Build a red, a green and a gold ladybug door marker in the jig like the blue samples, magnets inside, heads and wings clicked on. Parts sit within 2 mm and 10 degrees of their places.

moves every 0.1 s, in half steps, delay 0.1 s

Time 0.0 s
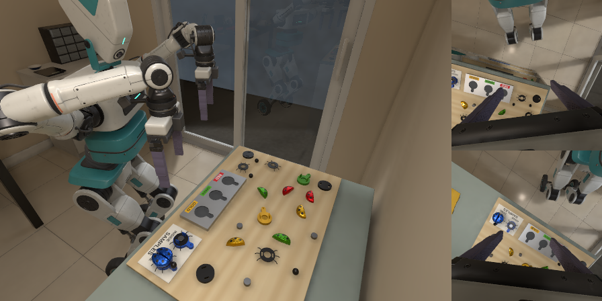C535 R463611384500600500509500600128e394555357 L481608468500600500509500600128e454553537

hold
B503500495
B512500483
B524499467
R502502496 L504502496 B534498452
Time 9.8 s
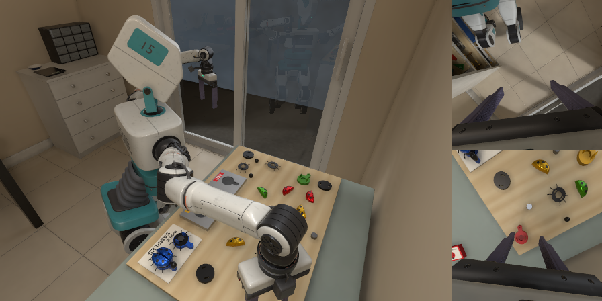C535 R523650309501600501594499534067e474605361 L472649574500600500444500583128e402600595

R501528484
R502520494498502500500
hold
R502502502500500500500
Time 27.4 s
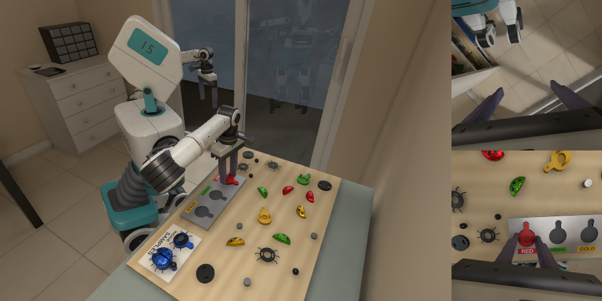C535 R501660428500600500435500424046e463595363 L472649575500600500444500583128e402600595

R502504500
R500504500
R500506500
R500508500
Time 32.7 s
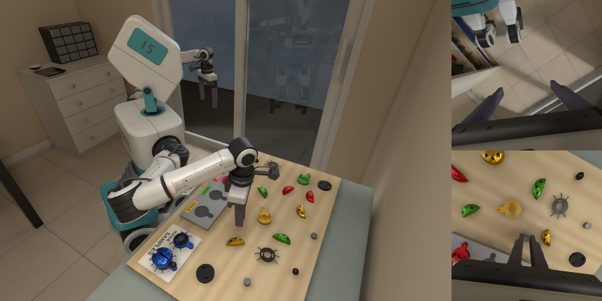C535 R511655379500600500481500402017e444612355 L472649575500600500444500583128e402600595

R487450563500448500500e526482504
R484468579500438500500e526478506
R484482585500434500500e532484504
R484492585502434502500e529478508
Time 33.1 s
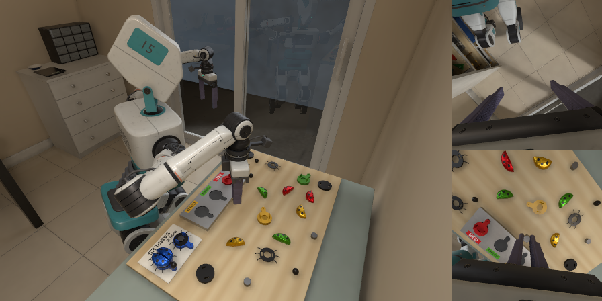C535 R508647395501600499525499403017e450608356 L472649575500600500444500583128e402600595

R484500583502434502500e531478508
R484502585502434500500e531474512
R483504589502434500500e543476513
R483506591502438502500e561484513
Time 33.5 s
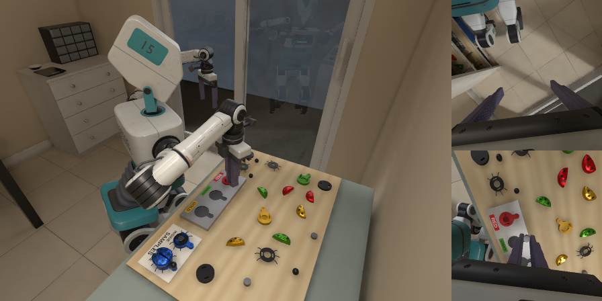C535 R504647413501600499568498427017e458602359 L472649575500600500444500583128e402600595

R486514583504448502500e565488515
R487520571504460500500e555492514
R491526545502478500500
R497530518502492500500
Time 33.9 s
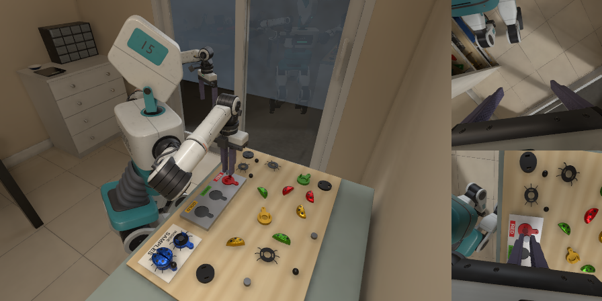C535 R501650428500600499587499450017e469599362 L472649575500600500444500583128e402600595

R502524504
R502514500
R500506500
hold
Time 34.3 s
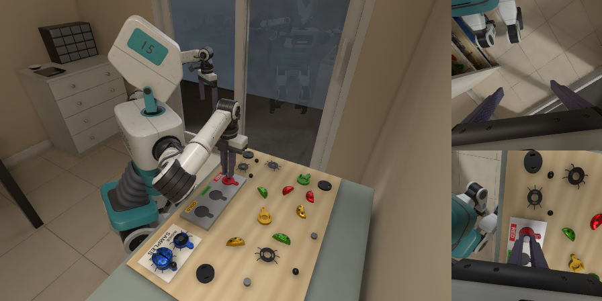C535 R501654428500600500587500451017e470601361 L472649575500600500444500583128e402600595

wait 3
R500502500
R500506500
R500510500500502500500
R500514500
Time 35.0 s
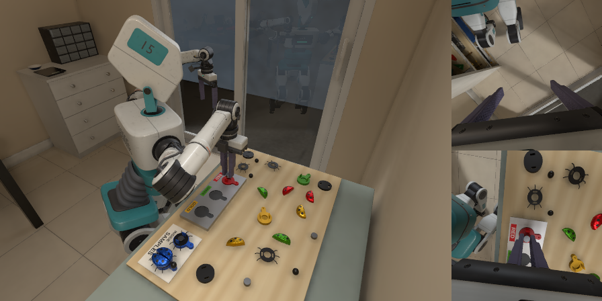C535 R501655428500600500587500451017e470601361 L472649575500600500444500583128e402600595

R500518500
R500520500
R500516500
R500512500
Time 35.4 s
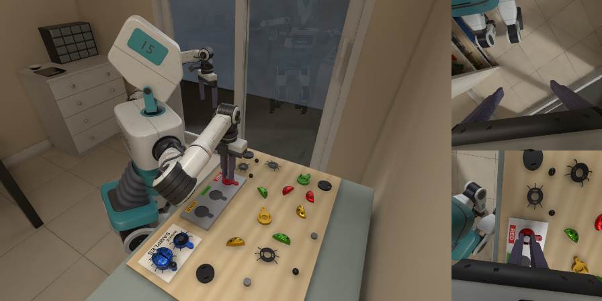C535 R501659428500600500587500450017e470603361 L472649575500600500444500583128e402600595

hold
R500502500
hold
hold
R500502500500500500510
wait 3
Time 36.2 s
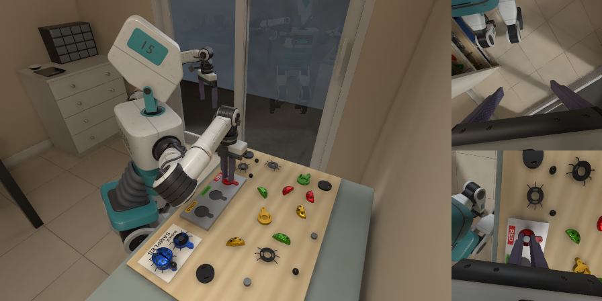C535 R501660428500600500587500450017e470603360 L472649575500600500444500583128e402600595

hold
hold
R500498500
R500494500
R500490500
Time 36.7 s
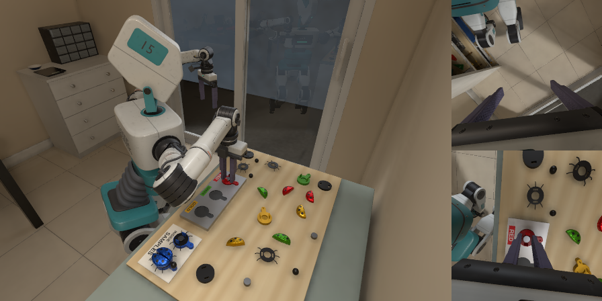C535 R501660428500600500587500450027e470603360 L472649575500600500444500583128e402600595

R500486500
R500476500
R500462500
R509454513500498500500
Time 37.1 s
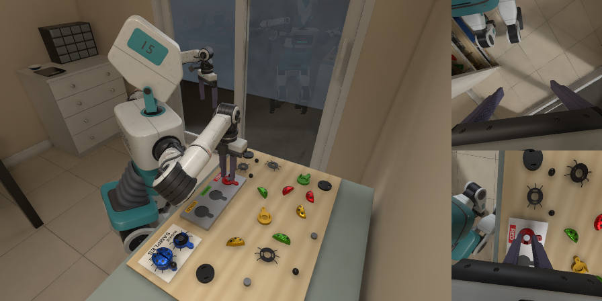C535 R501655428500600500587500450027e470601361 L472649575500600500444500583128e402600595

R525452538500494500500
R540464561500490502536e536430559
R550484580500486500500
R552504584500486500500
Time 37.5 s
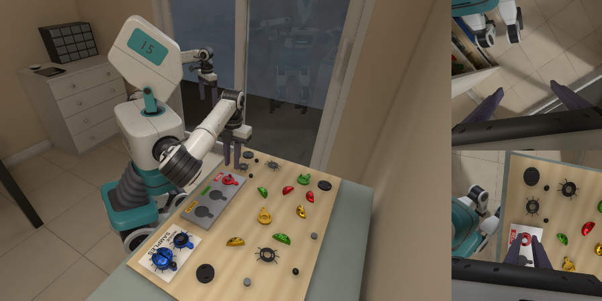C535 R508647438500600499589500455027e477588373 L472649575500600500444500583128e402600595

R547520574502488500500
R534530553502490498500
R520534528502494498500
R509528511
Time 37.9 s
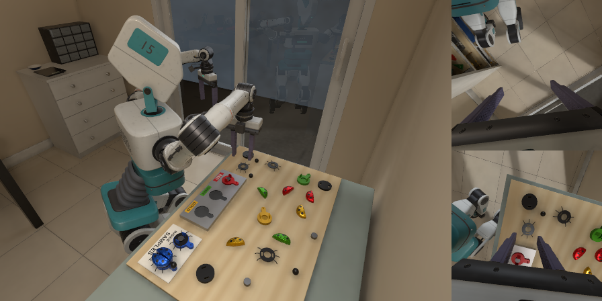C535 R516651452500600499593500463063e486581384 L472649575500600500444500583128e402600595

R504520502
R500510500
hold
hold
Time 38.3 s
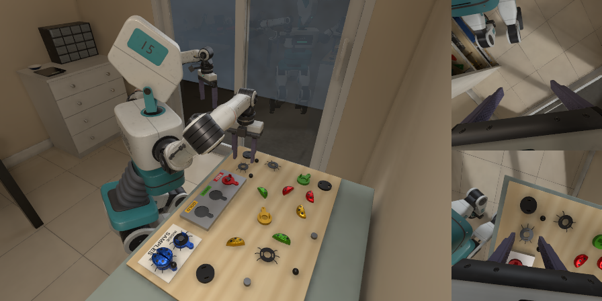C535 R517655452500600500593500463063e486582384 L472649575500600500444500583128e402600595

R498520498500498500500
R498538498
R500542498
R500534498500500500460
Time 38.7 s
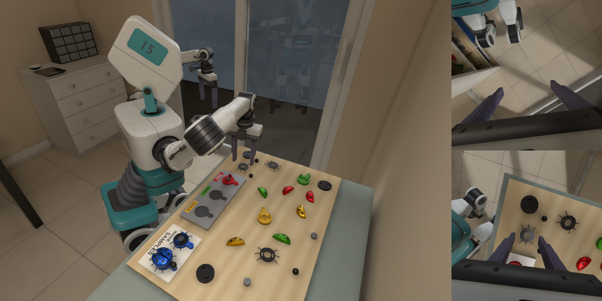C535 R517660452500600500593500464063e488584384 L472649575500600500444500583128e402600595

R500520500500500500460
R500508500502500500460
R500502500
R500500500500500500460
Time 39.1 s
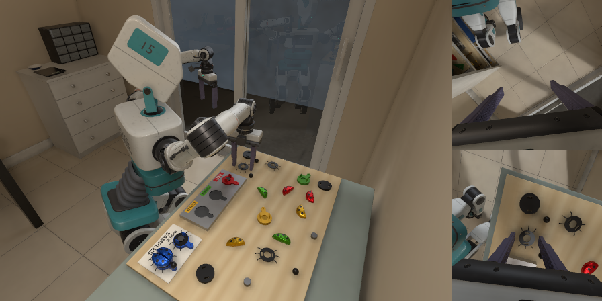C535 R517664452500600500593500464050e489585383 L472649575500600500444500583128e402600595

R500500500498500500460
R500500500500500500490
R500500500500500500490
R500500500500500500490
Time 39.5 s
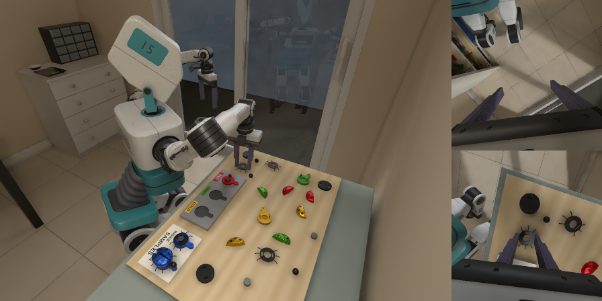C535 R516664452500600500593500464043e489584383 L472649575500600500444500583128e402600595

hold
hold
R500476500
R498450496500502500500
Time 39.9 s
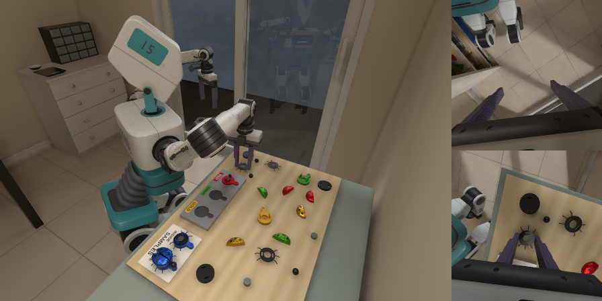C535 R517662452500600500593500464043e488584383 L472649575500600500444500583128e402600595

R487428481500506500500
R475424462500510500500
R455444430500512500500
R443476409498516500500
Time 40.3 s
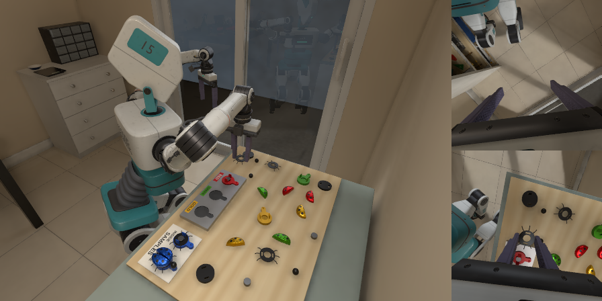C535 R511647443501600501591500458042e479587375 L472649575500600500444500583128e402600595

R442504411498514502500
R453522426498510502500e460566445
R473534456
R489536483496502502500
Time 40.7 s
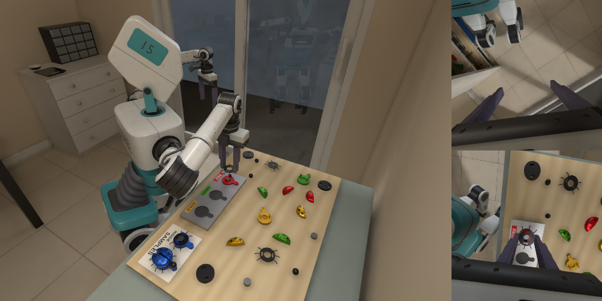C535 R501651428501600501587500451042e471601361 L472649574500600500444500583128e402600595

R498528496
R500516500
hold
R500502500
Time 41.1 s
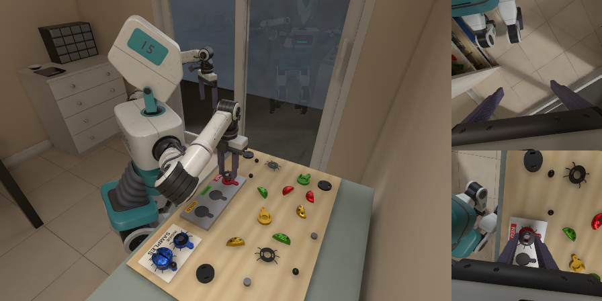C535 R501655428500600500587500451042e471602361 L472649575500600500444500583128e402600595

hold
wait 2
R500502502
R500504502
R500510500
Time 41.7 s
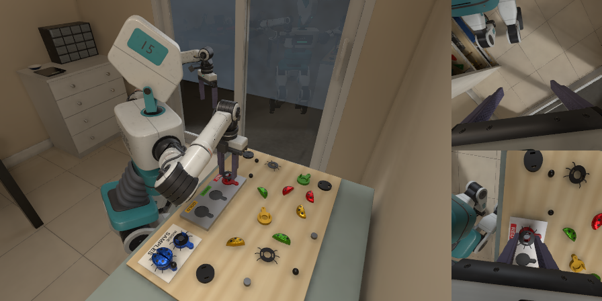C535 R501655428500600500587500451042e471603361 L472649575500600500444500583128e402600595

R500514500
R500516500
R500518500
R500522500500502500500
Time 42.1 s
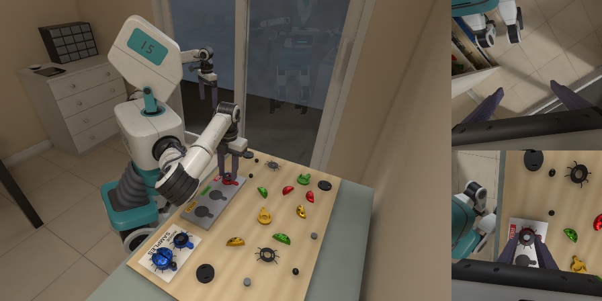C535 R501657428500600500587500451042e472604360 L472649575500600500444500583128e402600595

R500526500
hold
R498520498
hold
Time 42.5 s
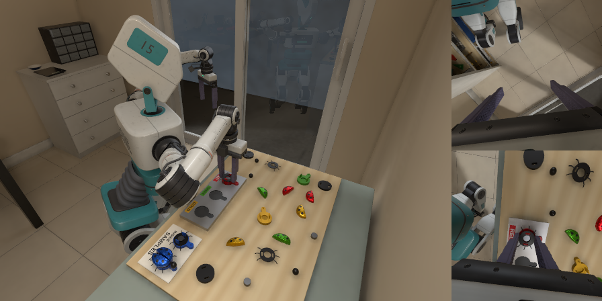C535 R501660428500600500587500450042e472605360 L472649575500600500444500583128e402600595

hold
R498500500500500500510
R500500500500500500504
hold
hold
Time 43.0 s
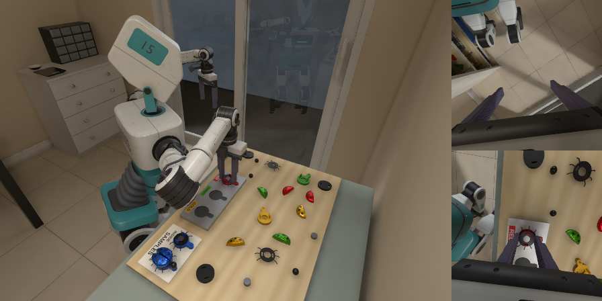C535 R501660428500600500587500451049e472605360 L472649575500600500444500583128e402600595

hold
hold
R500498500
R500496500
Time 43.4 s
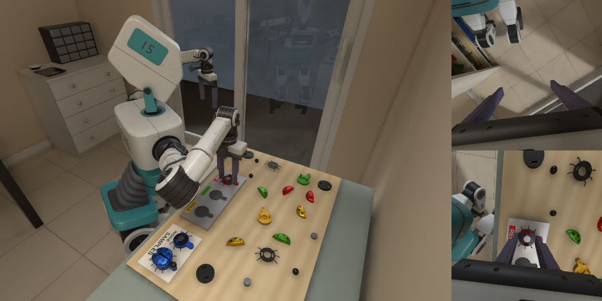C535 R501660428500600500587500450046e472605360 L472649575500600500444500583128e402600595

R498494500
R498492500
R498484502
R498468502
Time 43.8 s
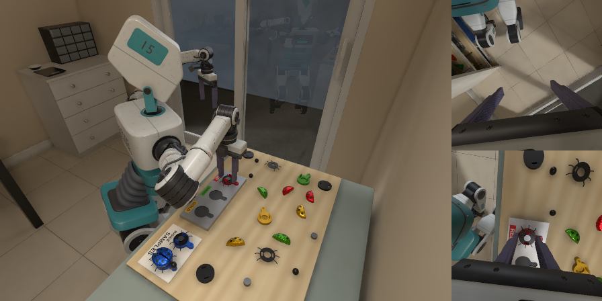C535 R501657428500600500587500450046e471604360 L472649575500600500444500583128e402600595

R506452500
R540450499
R578460498500500502523
R607476496
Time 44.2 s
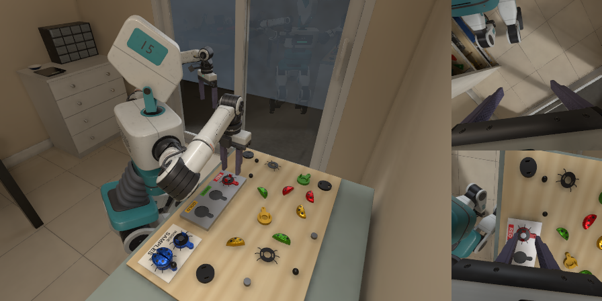C535 R509648428500600500587500450046e475599364 L472649575500600500444500583128e402600595

R623488497
R629496498500500498500
R631500496
R631502496
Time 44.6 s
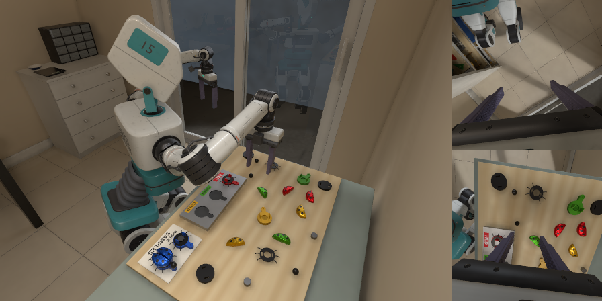C535 R536646427499600500587501450069e487594373 L472649575500600500444500583128e402600595

R631502496
R633502496
R631500496
R627502497
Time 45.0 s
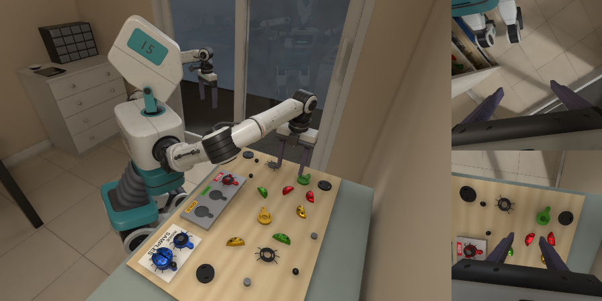C535 R564646426498600500587502450069e501590389 L472649575500600500444500583128e402600595

R621506497
R607512496
R590518497
R568524499
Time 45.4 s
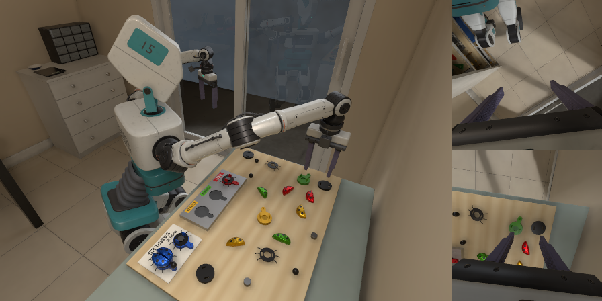C535 R587649425499600500587501450069e516595409 L472649575500600500444500583128e402600595

R544530499
R524526500
R510518499
R502510500
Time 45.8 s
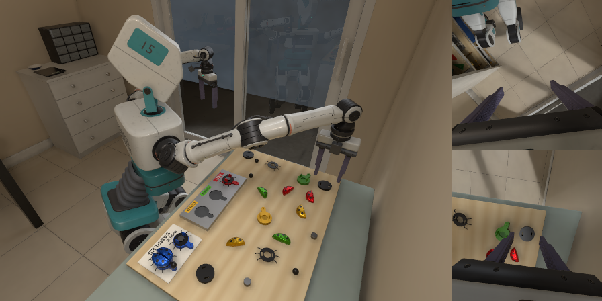C535 R593654425499600500587501451069e520600414 L472649575500600500444500583128e402600595

hold
hold
R500504500
R500520498500494500500
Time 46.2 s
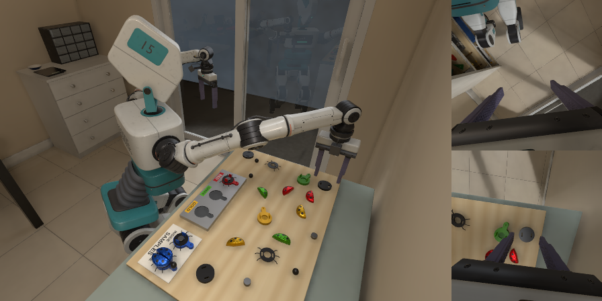C535 R593655426500600500587500451069e520600413 L472649575500600500444500583128e402600595

R498536496500488500500
R498542498
R500536500500498500460
R500520500500500500460
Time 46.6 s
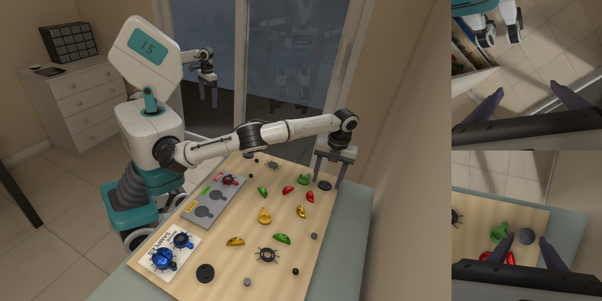C535 R593663425500600500589500455069e520601409 L472649575500600500444500583128e402600595

R500508500500500500460
R500502500
hold
R500500500500500500460
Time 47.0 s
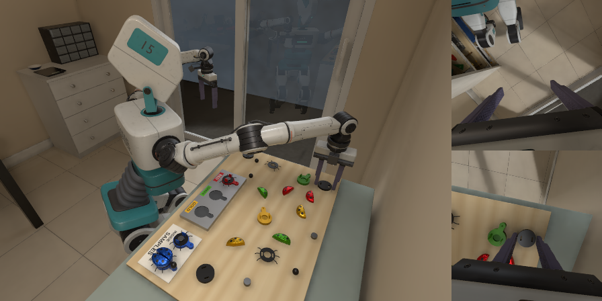C535 R593664425500600500589500455049e520601409 L472649575500600500444500583128e402600595

R500500500500500500490
R500500500500500500490
R500500500500500500490
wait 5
R500484500
R500464500
R500442500
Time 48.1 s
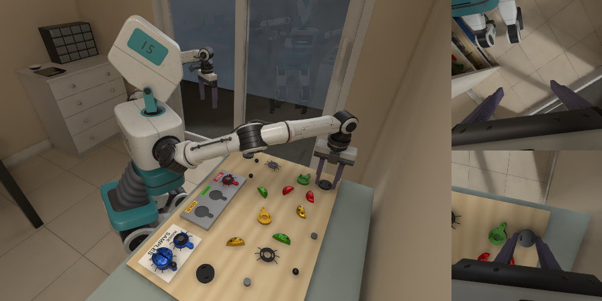C535 R593661425500600500589500455049e520601410 L472649575500600500444500583128e402600595

R500430502
R498436502
R500452500
R500476500
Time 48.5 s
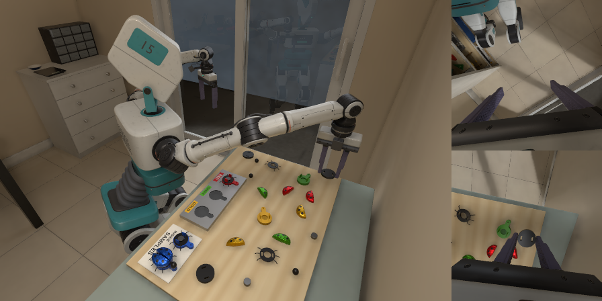C535 R593647425500600500589500455049e521600418 L472649575500600500444500583128e402600595

R500494500
hold
hold
R500500500 B500500499
B500500489
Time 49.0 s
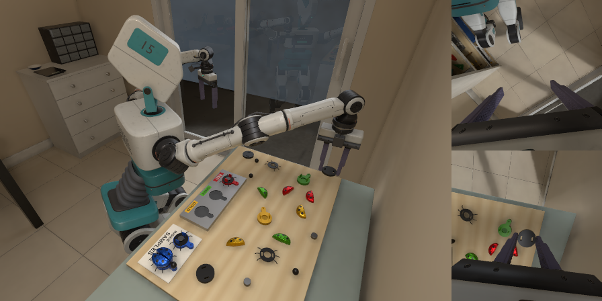C535 R593646425500600500589500455049e521600419 L472649575500600500444500583128e402600595

B500500472
R500500496 L502500498 B500500458
B500500455
R498500498 B500500465
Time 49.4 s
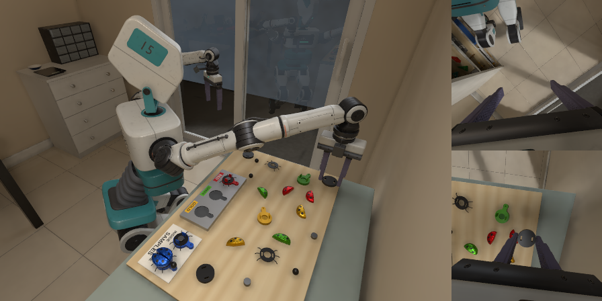C535 R587646405500600500584500446049e515600407 L483649567500600500453500588128e416600595

B500500483
R502500504 L498500502
hold
hold
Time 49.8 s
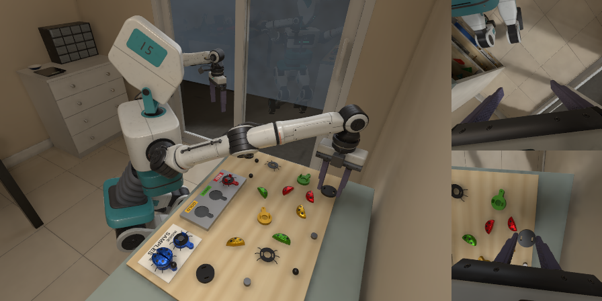C535 R585646400500600500582500443049e513600404 L486649565500600500456500590128e419600595

hold
R479500506500506500500
R459498515500514500500
R438496521502522500500
